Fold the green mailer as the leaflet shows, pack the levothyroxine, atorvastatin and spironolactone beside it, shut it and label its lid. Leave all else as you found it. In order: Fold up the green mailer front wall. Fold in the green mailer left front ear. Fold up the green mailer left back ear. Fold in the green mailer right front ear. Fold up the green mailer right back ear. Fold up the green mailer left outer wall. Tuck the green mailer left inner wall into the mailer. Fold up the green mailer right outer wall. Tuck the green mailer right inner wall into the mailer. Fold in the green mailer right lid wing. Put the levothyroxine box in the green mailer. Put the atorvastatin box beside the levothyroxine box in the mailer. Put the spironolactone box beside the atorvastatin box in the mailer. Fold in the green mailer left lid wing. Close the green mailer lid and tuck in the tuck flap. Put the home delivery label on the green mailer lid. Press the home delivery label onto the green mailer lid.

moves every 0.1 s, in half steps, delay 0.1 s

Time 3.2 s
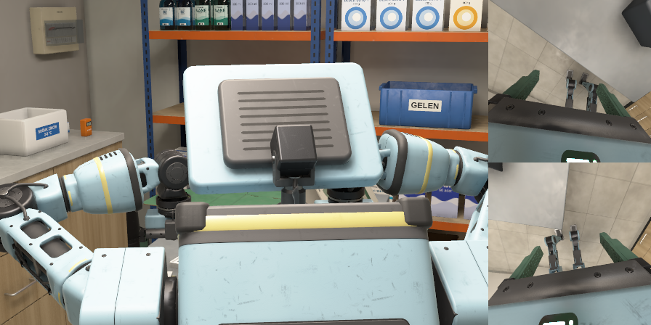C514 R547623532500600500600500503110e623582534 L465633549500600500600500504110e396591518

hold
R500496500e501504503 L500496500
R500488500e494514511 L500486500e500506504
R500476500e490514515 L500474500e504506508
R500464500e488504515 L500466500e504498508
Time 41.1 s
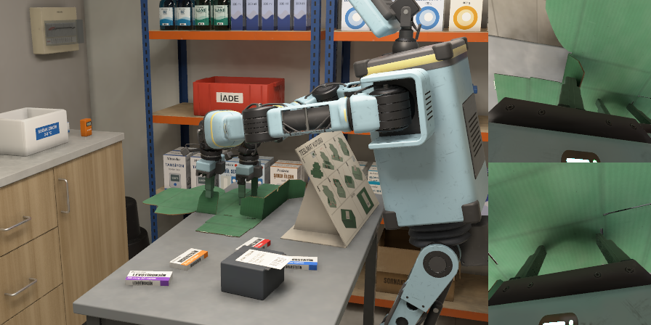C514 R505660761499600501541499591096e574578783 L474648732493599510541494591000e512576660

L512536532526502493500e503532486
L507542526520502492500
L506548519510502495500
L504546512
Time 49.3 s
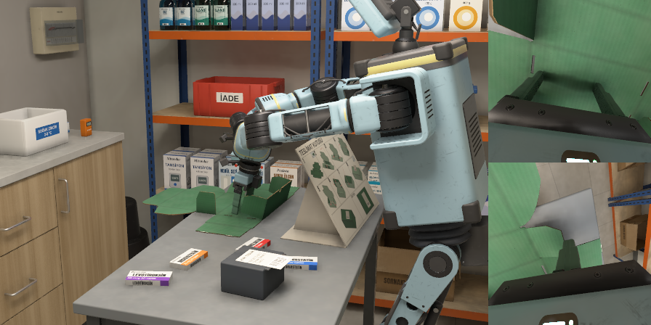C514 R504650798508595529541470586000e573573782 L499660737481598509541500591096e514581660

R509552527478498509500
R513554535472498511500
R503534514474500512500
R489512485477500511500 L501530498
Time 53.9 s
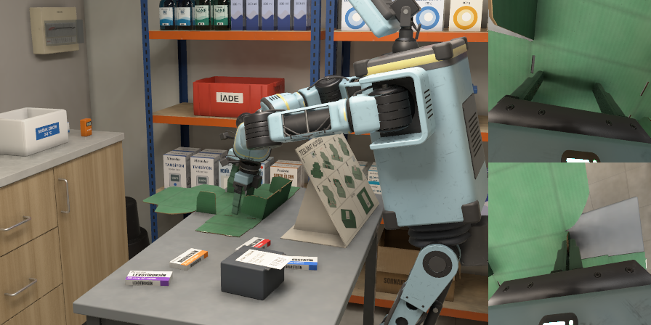C514 R493650785473596512542500591003e579570792 L500660738481598509542500591096e514580660

R539474481498498495504e520466531
R544480478
R548486473
R549494471
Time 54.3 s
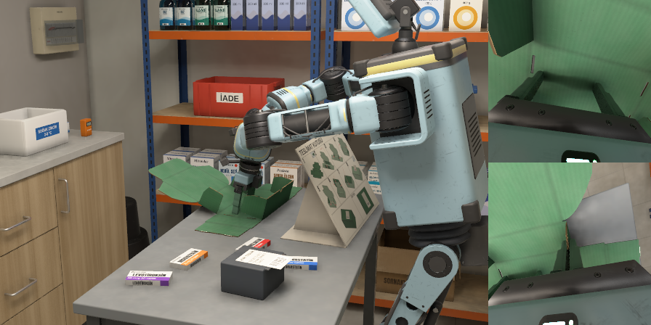C514 R500646782473596513542500591003e582566797 L500660738482598509543500590096e513581660

R549502471
R547512473
R544518474
R539524476
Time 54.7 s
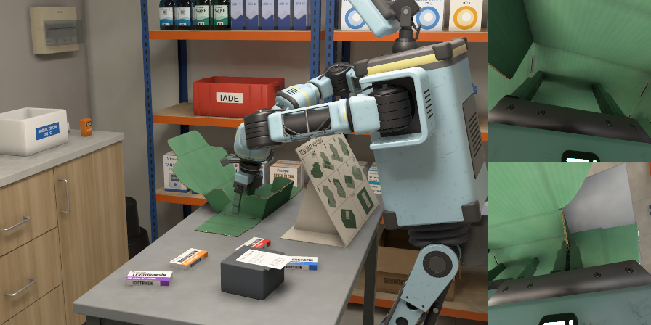C514 R510646778473595513542500591003e587562802 L500660738481598509543500590096e514581660

R533526480498496495500
R525528484501496503500
R518526487505498510500
R512524490505498510500
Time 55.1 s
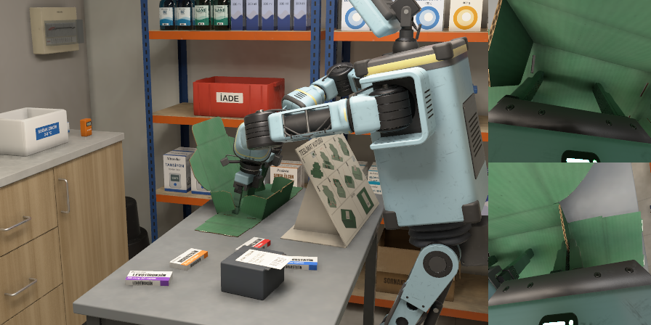C514 R515649775469594515542500591003e589563804 L500660738481598509543500590096e514581660

R509520493504498508500
R505516493
R502512494498498499500
hold
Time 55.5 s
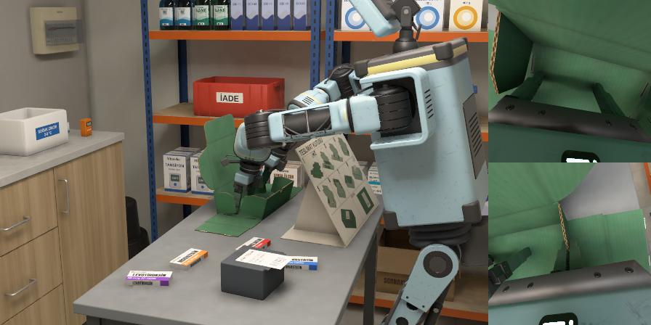C514 R516651774462591518542499591003e591564806 L500660738481598509543500590096e514581660

hold
hold
R515522493496502492492
R528534489493504489500
R525530490
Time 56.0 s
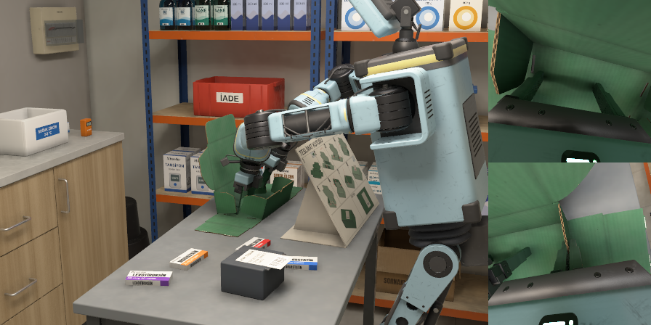C514 R517652774462591518542499591003e591565806 L500660738481598509543500590096e514581660

hold
R512514496
R510512495496502492500e497496497
hold
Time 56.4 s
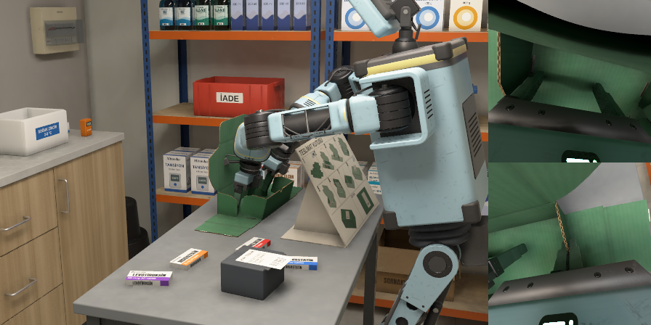C514 R519654773463591518543500590003e591566806 L500660738481598509543500590096e514581660

hold
hold
L495506496
L498476495
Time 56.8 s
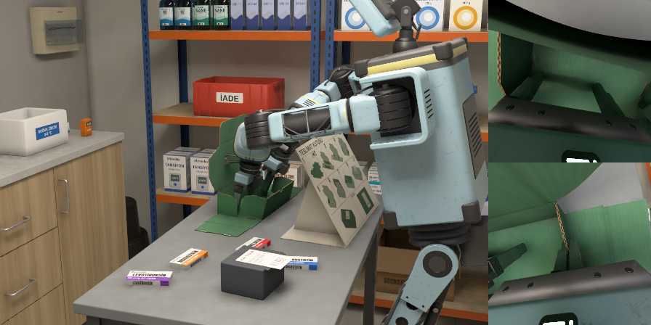C514 R519654773464592518543499590002e591565805 L500660738481598509543500590096e514581660

R504516500 L513430488e482452478
R503518499 L536394479501498498476e478432468
R502520501 L561406463494504481500e481448459
L574432451490508464500e484470458
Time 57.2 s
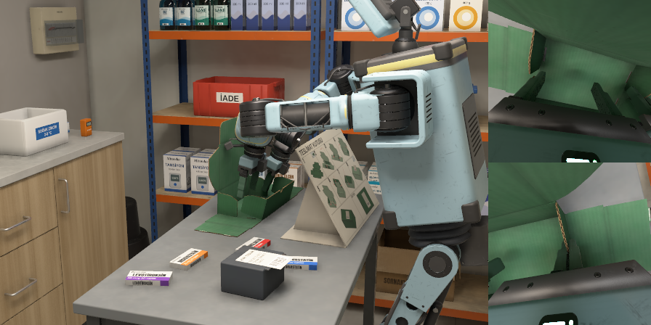C514 R519654773465592518543499590002e591565805 L506644734483598509542499591082e510572656

L576462451488506468500
L574490455487502478500
L572498456485500482500
L567506459487500484500
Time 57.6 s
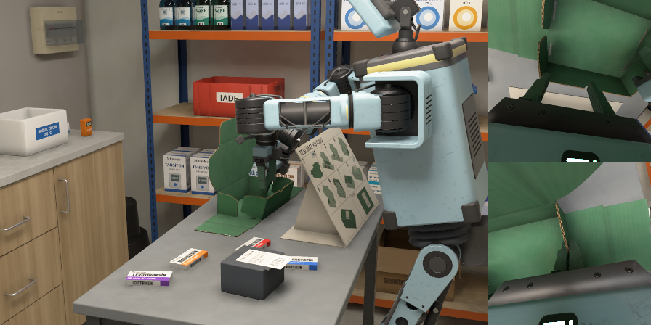C514 R519654773465592518543499590002e591565805 L524636722505600499544499590072e508568648

L552532470
L530556483e504524500
L497546501
L471526515
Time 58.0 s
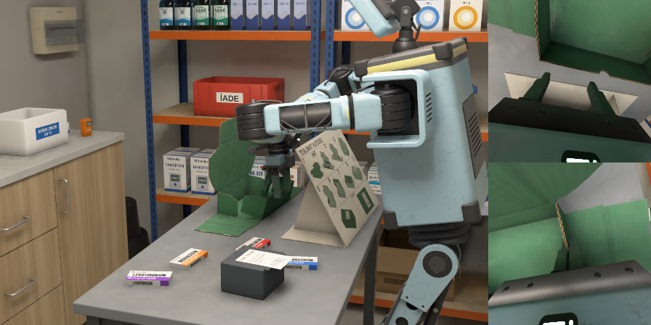C514 R519654773465592518543499590002e591565805 L532644718509600496544500590072e508572647

L461514519499500497500
L463504518
L478502513
L490502505
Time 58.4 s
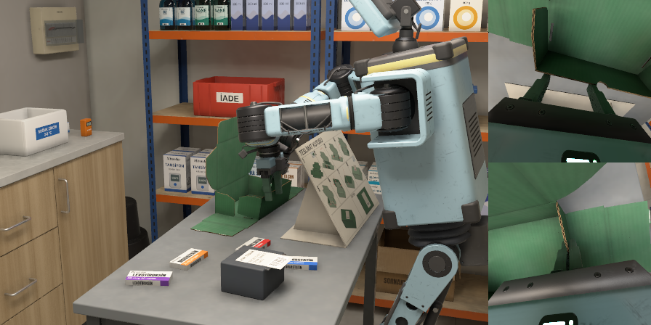C514 R519654774465592518544499590002e591565805 L525646721510599495544500590071e509574649

L499500480
L499498451501500503500
L481502418504500506500e483488415
L455506398508498507500e486486384
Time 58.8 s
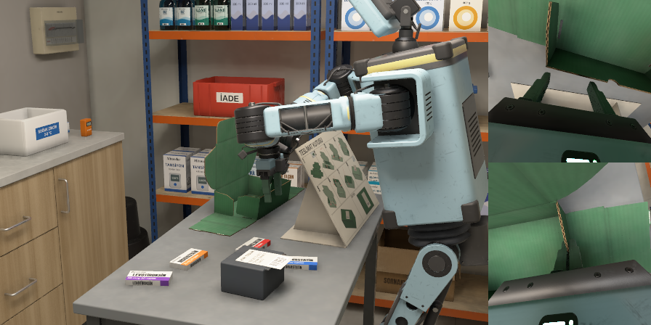C514 R519654774465592518544499590002e591565805 L524645714508600496545500589072e508573644

L443508389510498508500e497490371
L435506399509500510500e509490378
L411514435508500507500e510498421
L382520473507500505500e506504466
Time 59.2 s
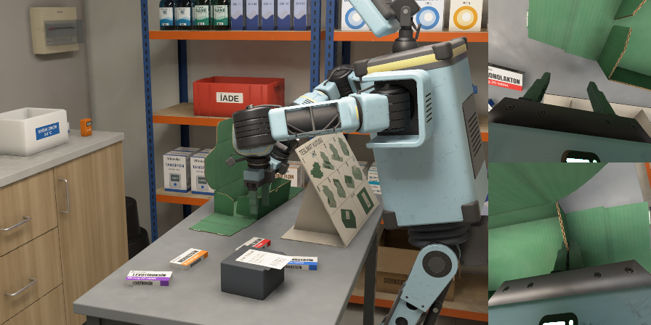C514 R519654774465592518544499590002e591565805 L507647690501600505544495590072e508570614

L369524491505500504500e501510496
L374524495507500505500e499512508
L424540497e500520513
L474552501e501524513
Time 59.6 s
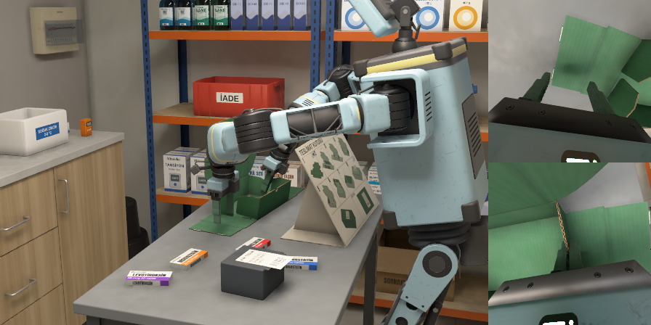C514 R519654774465592518544499590002e591565805 L484652688499600509544493589072e508572614

L497550503
L501540503
L499522502
hold
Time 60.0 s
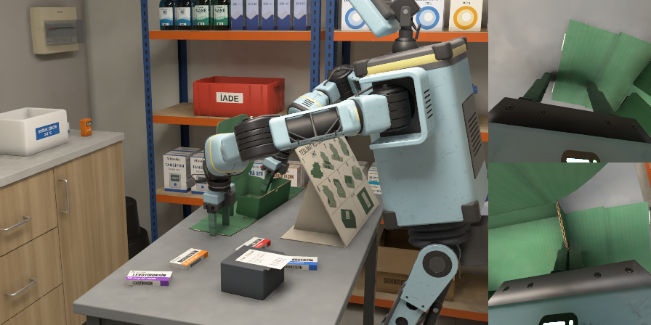C514 R519654774465592518544499590002e591565805 L483661688498600508544493589072e508577616

R504520495
L500510500
hold
hold
L500490500
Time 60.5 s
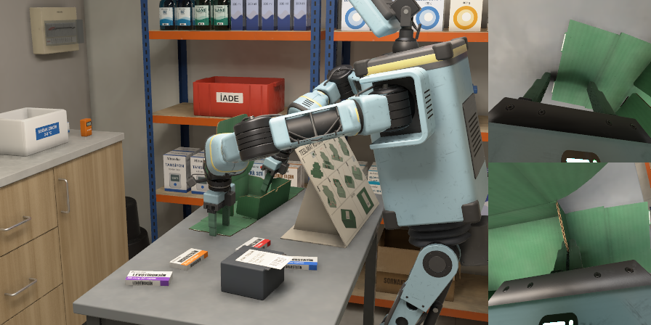C514 R519654774465592518544499590002e590565805 L483661688498600508544494589071e508577617

L497474503
L481478512
L468500518
L475524514
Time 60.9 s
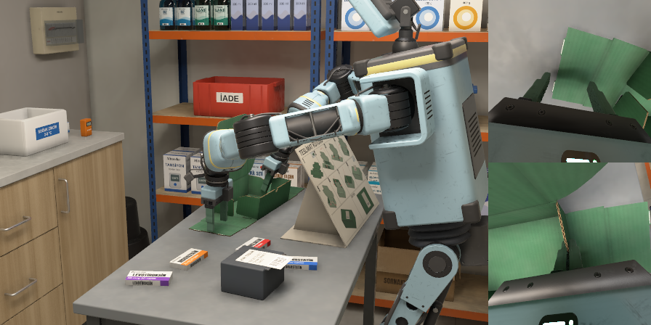C514 R519654774465592518545499590002e590565805 L480658690498600508544493589072e508576618

L492536505
L498528499
hold
hold
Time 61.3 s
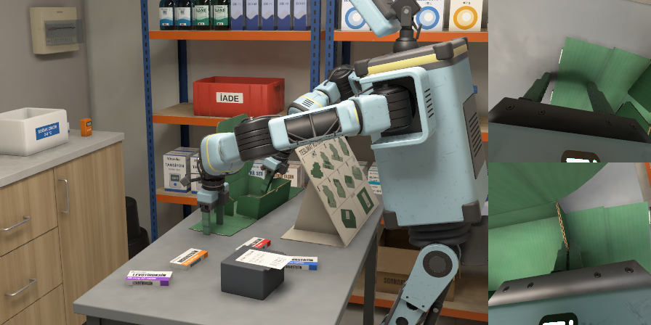C514 R519654774465592518544499590002e590565805 L479661691498600508544494589071e508578620

hold
hold
L509508516505506498500
L519502529505510498500e498496512
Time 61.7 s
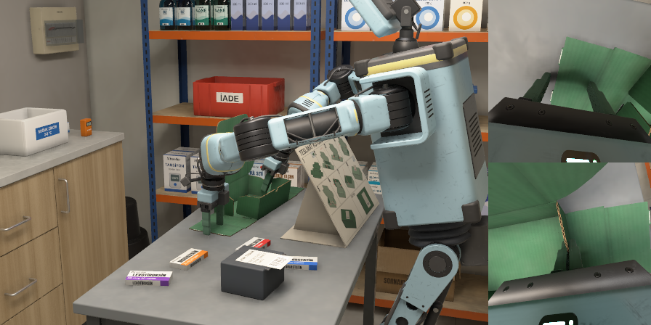C514 R519654774465592518544499590002e590565805 L479661691497600507545495589072e508578621

L519496529505510498500
L511490517
L508472518499502502500
L511458523494500504500
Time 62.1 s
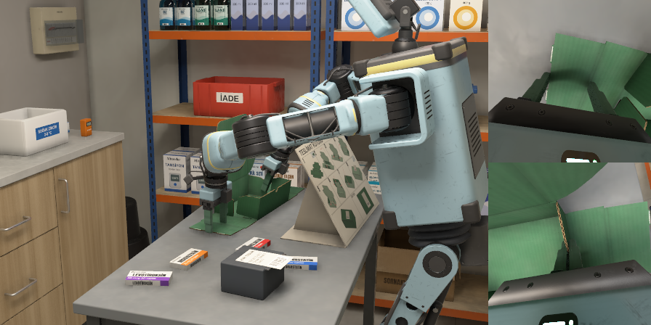C514 R519654774465592518544499590002e591565805 L481659693498600506549495587073e507577622

L517454534486500510500
L520462537481500510500
L509492521497500501500
L496524494519502490500
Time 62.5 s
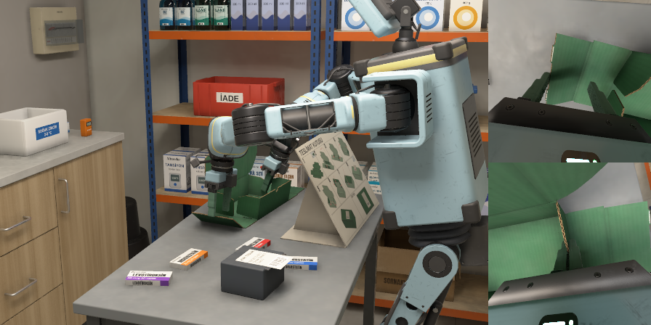C514 R519654774465592518545499589002e591565805 L483650697490599494548510587074e506571629

L483550470527502485500
L480556467525502486500
L492536488516500491500
L508508518
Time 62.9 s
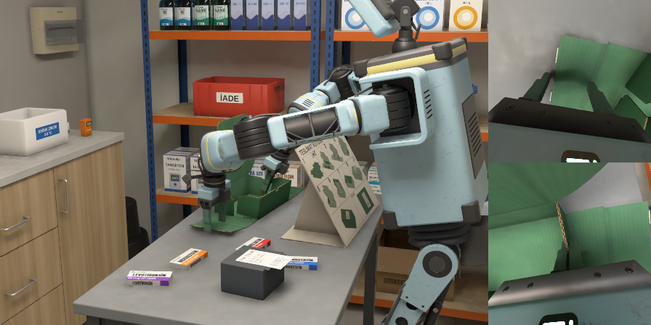C514 R519654774465592518545499589002e591565805 L479660691499600509549492587072e507577620

L514484526503500499500e498488512
L511468521e495478509
L515458529
L519458535
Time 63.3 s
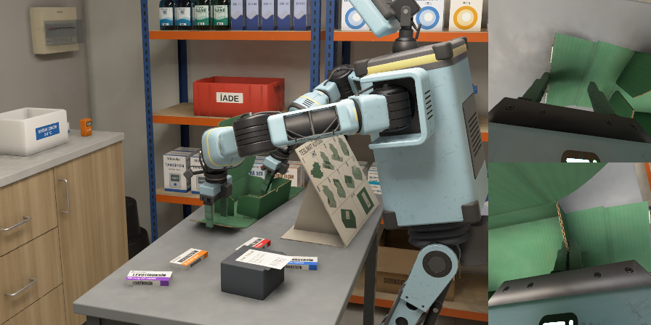C514 R519654774466592518545499589002e591565805 L481655695500599511548491587073e507576621

L524462545
L526476546501502498467
L514494525495500502500
L498506499490500505460
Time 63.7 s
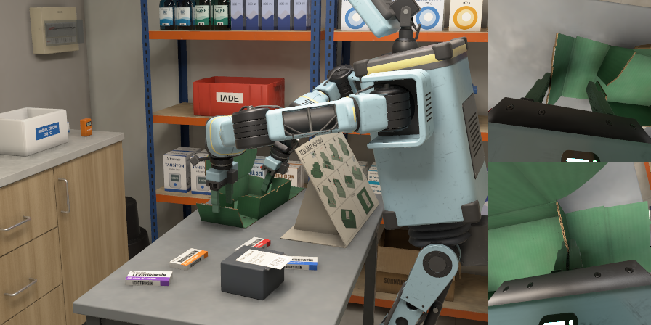C514 R519654774465592518545499589002e591565805 L486648703499600509549493587054e506572626

L495512492490500505460
L494512493492500505461
L496510499
hold
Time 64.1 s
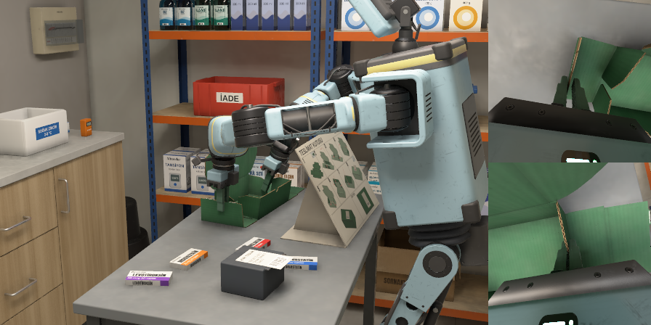C514 R519654774465592518545499589002e591565805 L485649701495600503549500587004e506572628

hold
L497498501
L500484504
L504466508
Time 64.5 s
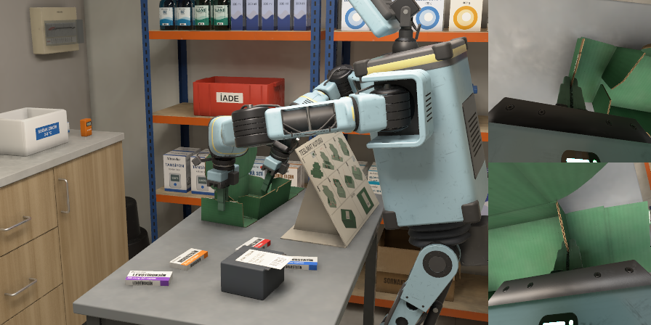C514 R519654774466592518545499589002e591565805 L485648702495600503549500587002e506571628

L507456515e497472507
L511452521498500499500
L517452534495500502500
L524458545487500506500
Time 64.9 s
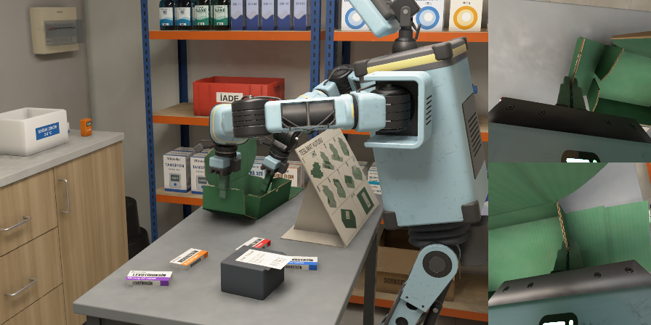C514 R519654774466592518545499589003e591565805 L487638706494600500548503588002e506565632

L528466555477500511500
L534474562468498516500
L535488566468498518500
L534498562468498516500
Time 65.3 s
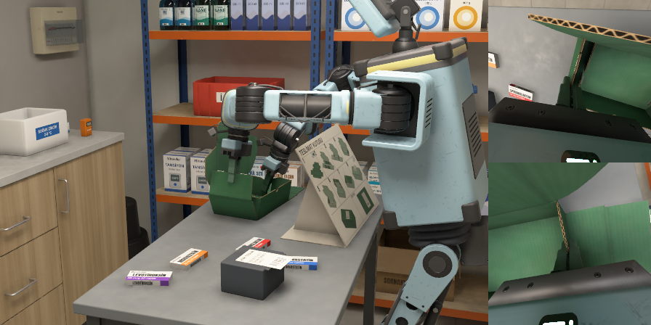C514 R519654774466592518545499589002e590565805 L493631716483597481546525585002e508561648

L521504540484498509500
L507506515497500503500e511496523
hold
hold
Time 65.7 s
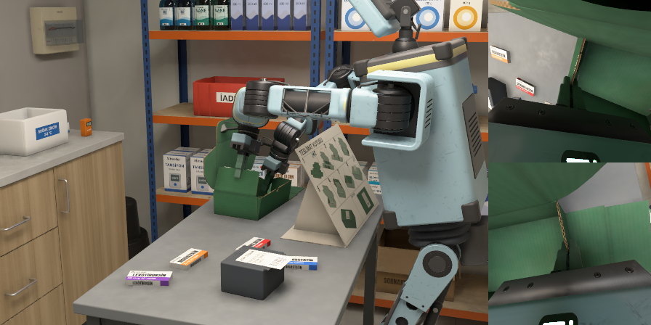C514 R519654774466592518545499589002e590565805 L497630722477592469544539581002e513561665

L499506502503498499528
hold
hold
L496500500502500501500
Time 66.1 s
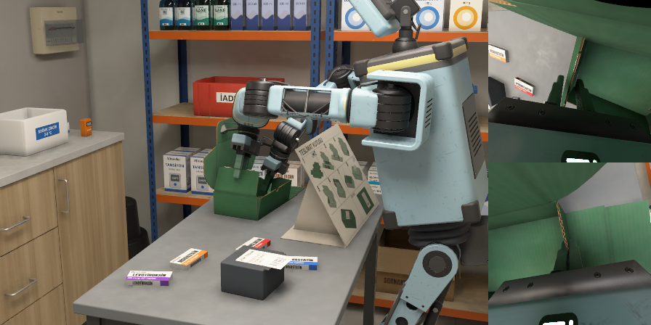C514 R519654774466592518545499589002e590565805 L497631723478593469543538582030e513561665

L494498498504500500520
L487480482521502489500
L477462464536502479524
L467470445536500479500
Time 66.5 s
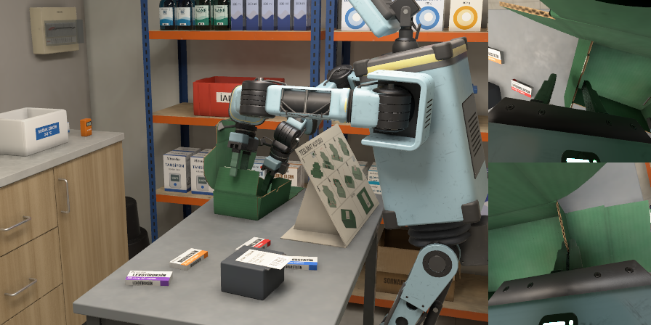C514 R519654774466592518545499589002e590565805 L495626719485597484546522586064e509558652

L464492435530502483500
L462502435525502486500
L461504432525502486504e496512392
L451518413536502479500e509524369
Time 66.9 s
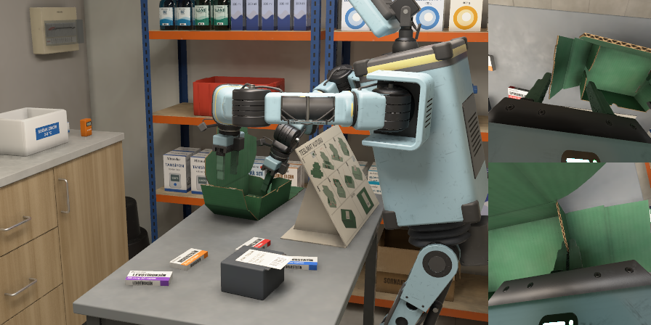C514 R519654774466592518545499589002e590565805 L487625704496600505549498587072e506561626

L440536398546502474500e522546356
L455558427546502474500e526558397
L485574477541502477508e518562451
L517556540532502482500e507550498
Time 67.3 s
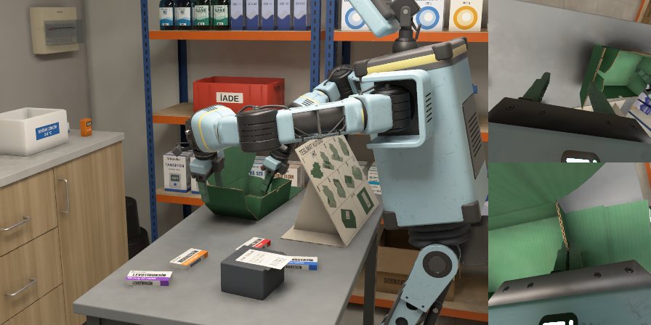C514 R519654773466592518545499589002e591565805 L479637689515592537546460579080e510572604

L542532582526502486500e498540529
L552514601524502488500e495534541
L553512597522502487488e497534544
L548510588516500491500
